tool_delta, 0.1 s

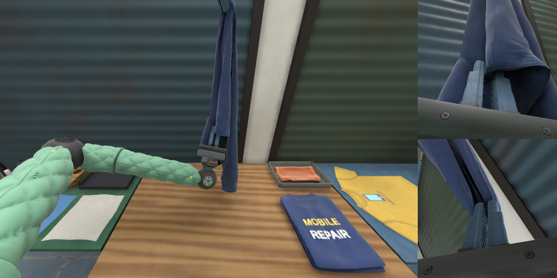R 45 -136 589, 38 60 70, -66 -35 66, 4. L 31 271 566, 20 -83 52, 98 17 -10, 11. Base. Head 0 29. Camera 1532, 0 49 87, 100 0 0

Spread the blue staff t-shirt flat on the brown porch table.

R500500500500500500496 L500499500500500501495 B500500500
